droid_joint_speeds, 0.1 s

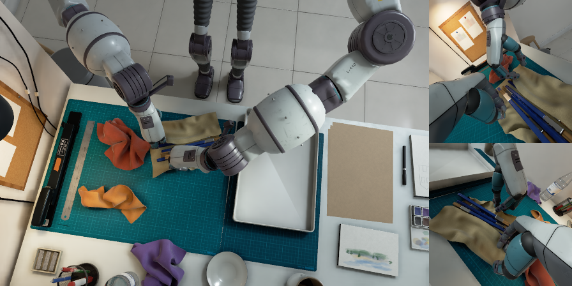R joints 45 39 -49 106 38 -79 31, 595 -149 35, -30 -8 -95, 91 29 -31, 30, tips 21 32 153, 30 83 154, 6 83 154. L joints 81 28 -94 76 104 -41 -52, 702 -35 34, 1 -5 -100, -7 100 -5, 0, tips 21 -52 154, 30 -64 155, 6 -64 154. Torso joints 529. Base. Camera 924 78 1038, -29 -3 -96, -14 99 1

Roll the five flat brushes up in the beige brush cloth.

[-0.06, 0.04, 0.00, 0.07, -0.03, 0.01, 0.03, 0.75, 0.000, 0.000, 0.000, 0.000, 0.000, 0.000, 0.000, 0.000, 0.000, 0.00, 0.00, 0.00, -0.01, 0.01, -0.01, -0.01, 1.00, 0.000, 0.000, 0.000, 0.000, 0.000, 0.000, 0.000, 0.000, 0.000, 0.000, 0.000, 0.000, 0.00]
